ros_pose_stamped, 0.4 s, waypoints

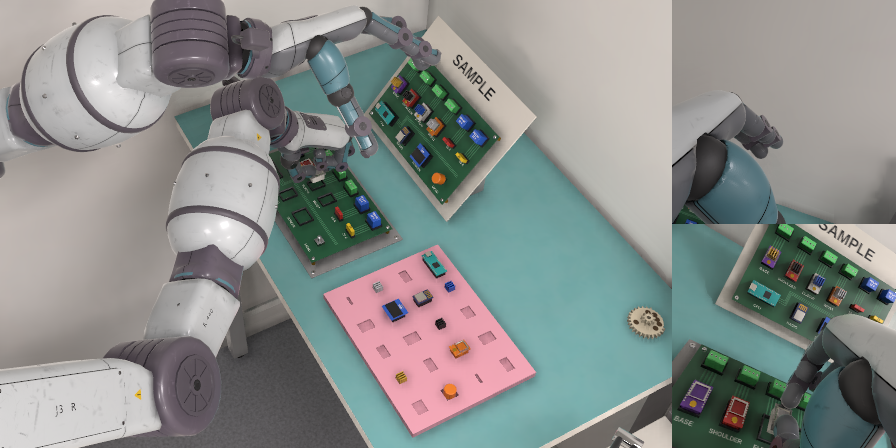R 850 -99 866, 4 2 -100, 85 -53 2, 1, tips 24 42 133, 27 72 135, 9 55 79. L 710 -326 1266, 21 -72 -66, -97 -10 -21, 119, tips 21 14 152, 30 -130 154, 6 -130 154. Base. Camera 35 -747 1988, 51 38 -77, 60 -80 0
right_pose: {position: {x: 0.8497, y: -0.0992, z: 0.8661}, orientation: {x: 0.873, y: 0.487, z: 0.021, w: 0.000}}
right_gripper: {position: 0.0009}
right_thumb: {thumb_x: 0.0242, thumb_y: 0.0422, thumb_z: 0.1335}
right_index: {index_x: 0.0269, index_y: 0.0720, index_z: 0.1355}
right_middle: {middle_x: 0.0089, middle_y: 0.0551, middle_z: 0.0795}
left_pose: {position: {x: 0.7095, y: -0.3258, z: 1.2663}, orientation: {x: 0.647, y: -0.641, z: 0.362, w: 0.198}}
left_gripper: {position: 0.1190}
left_thumb: {thumb_x: 0.0214, thumb_y: 0.0135, thumb_z: 0.1519}
left_index: {index_x: 0.0299, index_y: -0.1296, index_z: 0.1536}
left_middle: {middle_x: 0.0058, middle_y: -0.1301, middle_z: 0.1545}
base: {forward: 0.0000, left: 0.0000, turn_left: 0.000}

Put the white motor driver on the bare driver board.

right_pose: {position: {x: 0.8494, y: -0.0989, z: 0.8547}, orientation: {x: 0.871, y: 0.491, z: 0.023, w: -0.007}}
right_gripper: {position: 0.0000}
right_thumb: {thumb_x: 0.0250, thumb_y: 0.0489, thumb_z: 0.1303}
right_index: {index_x: 0.0281, index_y: 0.0653, index_z: 0.1323}
right_middle: {middle_x: 0.0089, middle_y: 0.0551, middle_z: 0.0794}
left_pose: {position: {x: 0.7094, y: -0.3258, z: 1.2658}, orientation: {x: 0.647, y: -0.641, z: 0.362, w: 0.198}}
left_thumb: {thumb_x: 0.0213, thumb_y: 0.0135, thumb_z: 0.1519}
left_index: {index_x: 0.0300, index_y: -0.1295, index_z: 0.1536}
base: {forward: 0.0001, left: 0.0000, turn_left: 0.000}
